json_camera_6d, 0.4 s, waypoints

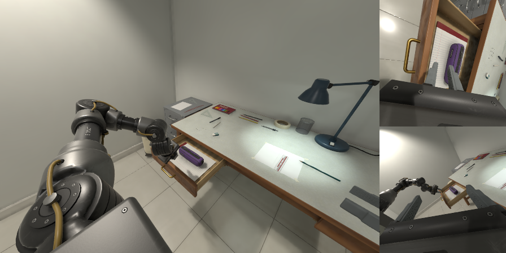R 353 154 289, -51 -40 77, 82 5 57, 110. L -92 164 773, 13 37 92, 61 -76 23, 24. Camera 683, 0 -85 -53
{"right": {"position": [0.353, 0.154, 0.289], "rotation": [0.260, -0.917, -0.301, 0.822, 0.048, 0.567], "gripper": 0.110}, "left": {"position": [-0.092, 0.164, 0.773], "rotation": [-0.784, -0.530, 0.324, 0.608, -0.761, 0.227], "gripper": 0.024}}

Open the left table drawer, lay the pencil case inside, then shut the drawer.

{"right": {"position": [0.353, 0.154, 0.289], "rotation": [0.260, -0.917, -0.301, 0.823, 0.048, 0.566], "gripper": 0.110}, "left": {"position": [-0.137, 0.220, 0.752], "rotation": [-0.808, -0.487, 0.331, 0.550, -0.825, 0.131], "gripper": 0.024}}
